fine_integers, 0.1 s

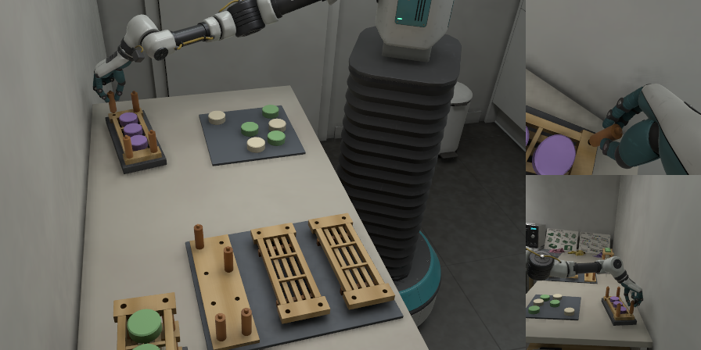R 372 -807 104, 1 -6 -100, 50 -86 6, 12, tips 15 33 124, 23 59 125, 6 60 125, -10 43 56, -22 42 51. Base. Camera 1592 40 912, -76 -23 -61, -30 95 1
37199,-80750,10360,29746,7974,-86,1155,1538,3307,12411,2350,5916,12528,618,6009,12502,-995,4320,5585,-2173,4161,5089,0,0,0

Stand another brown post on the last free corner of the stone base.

37261,-80699,9425,29747,7971,-77,0,1644,4947,11843,2187,5030,12230,583,5122,12111,-1007,4347,5563,-2101,4079,5179,-2,-3,0
